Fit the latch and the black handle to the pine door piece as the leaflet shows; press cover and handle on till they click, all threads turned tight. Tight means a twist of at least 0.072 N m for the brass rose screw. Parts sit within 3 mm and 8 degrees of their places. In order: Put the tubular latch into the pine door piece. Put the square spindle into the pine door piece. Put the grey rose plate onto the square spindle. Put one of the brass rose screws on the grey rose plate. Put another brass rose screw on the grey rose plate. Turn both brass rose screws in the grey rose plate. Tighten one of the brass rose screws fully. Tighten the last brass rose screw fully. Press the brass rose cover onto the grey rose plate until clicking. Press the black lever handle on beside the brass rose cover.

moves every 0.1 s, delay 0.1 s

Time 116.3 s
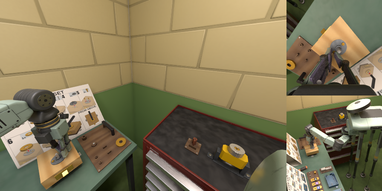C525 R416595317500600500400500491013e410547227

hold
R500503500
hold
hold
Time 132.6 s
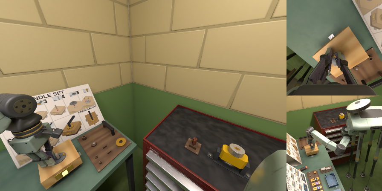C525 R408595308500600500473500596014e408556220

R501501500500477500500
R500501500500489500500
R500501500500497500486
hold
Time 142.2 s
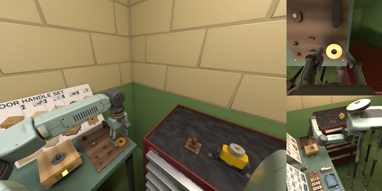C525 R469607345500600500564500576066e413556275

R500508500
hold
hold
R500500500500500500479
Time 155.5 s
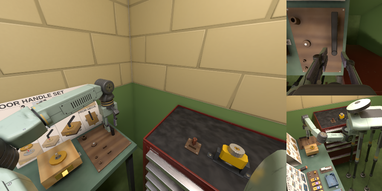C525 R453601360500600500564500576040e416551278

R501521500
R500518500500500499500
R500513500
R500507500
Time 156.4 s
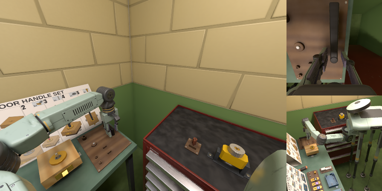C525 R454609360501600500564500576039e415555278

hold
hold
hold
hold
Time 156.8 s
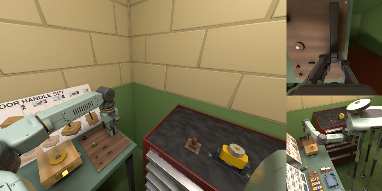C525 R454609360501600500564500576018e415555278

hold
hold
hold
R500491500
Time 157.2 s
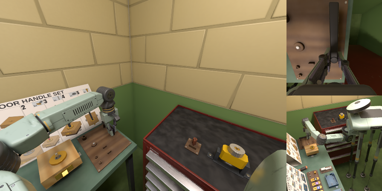C525 R454609360501600500565500576018e415555278

R499480499
R497469496
R493461492
R489455488e504478486
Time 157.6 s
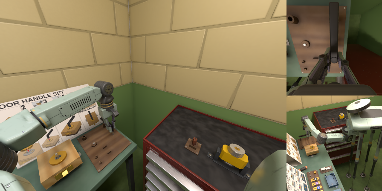C525 R452597358501600500564499576018e416550276

R485454483
R479464475
R472476467
R466488461
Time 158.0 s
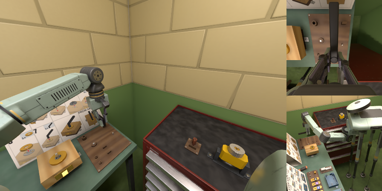C525 R443581347501600501564499577018e414543264

R465497460
R464500459
R463501458e492507455
R463500458
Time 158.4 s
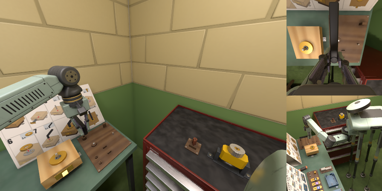C525 R427580329501600500564499576018e410546244

R465500460
R470501465
R476502472
R486506484499499501500
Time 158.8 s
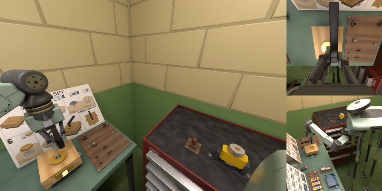C525 R415580314501600500564499576018e409551229

R493509493
R498507498
hold
hold
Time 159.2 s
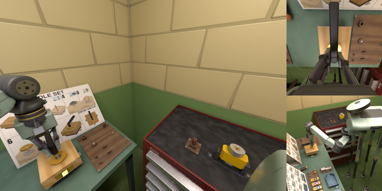C525 R413583312500600500564500577018e408552227

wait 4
R500502500501501500500
R500505500
R500508500
R500509501
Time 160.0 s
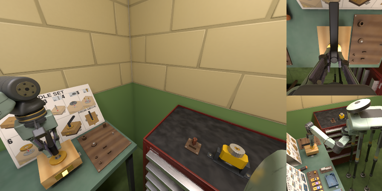C525 R413585312500600500565500576018e408554227

R500510501
R500510500
hold
R500501500
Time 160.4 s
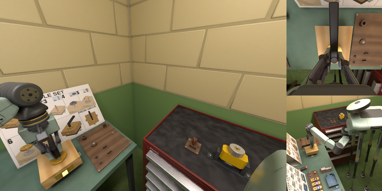C525 R413589312500600500565500576018e407556226

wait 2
R500503500
R500505500
R500507500
R500509500
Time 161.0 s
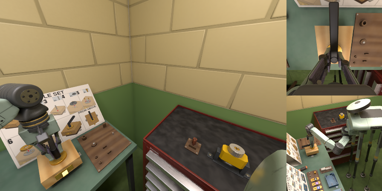C525 R413589312500600501564499576018e407556226

R500511500
R499512500
hold
hold
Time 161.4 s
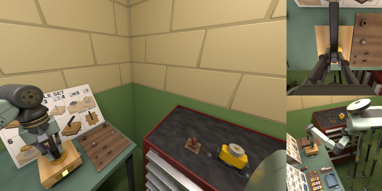C525 R413589312500600501564499577018e407556226

hold
R500507500
R500502500
R500500500
R500499500
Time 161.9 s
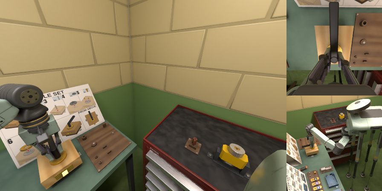C525 R413589312500600501564499577018e407556226

R500498500
hold
hold
R500500500
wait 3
R500500500500500500516
hold
hold
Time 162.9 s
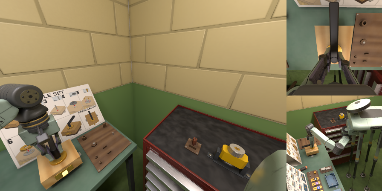C525 R413589312500600501564499577024e407556226

hold
hold
hold
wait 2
R500489500500500500536
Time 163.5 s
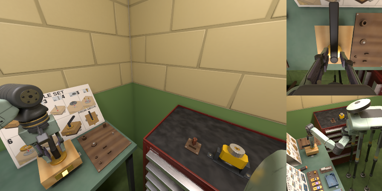C525 R413589312500600501564499577034e407556226

R500477500
R503469498
R506469495
R513473489
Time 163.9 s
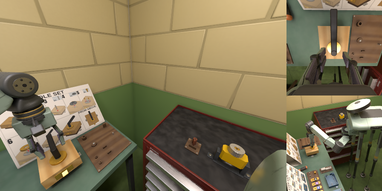C525 R414577311500600501564499576059e409551227

R519479483
R518486484
R513491489499500500500
R507496494
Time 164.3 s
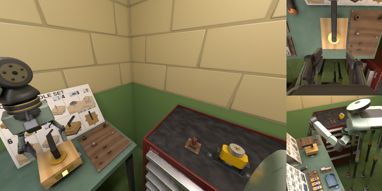C525 R421571306500600501564499577070e411548224

hold
hold
hold
hold
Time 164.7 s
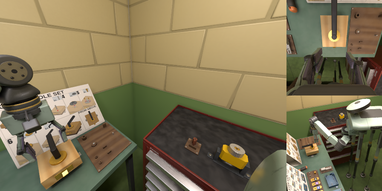C525 R422570304500600500564500577070e411547223

hold
hold
hold
hold
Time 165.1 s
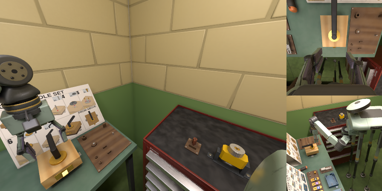C525 R422570304500600500564500577070e411547223

hold
hold
hold
hold
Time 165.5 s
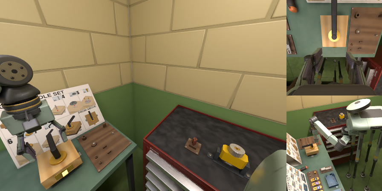C525 R422570304500600500564500577070e411547223

done
